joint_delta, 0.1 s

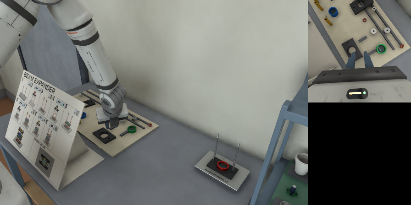R joints 3 40 121 79 27 -139, 556 73 77, 24 43 -87, 88 -48 0, 25. Torso joints 558. Base. Camera 93 -557 629, 65 57 -51, 66 -75 0

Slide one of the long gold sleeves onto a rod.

R445503492482516502500 B500500500
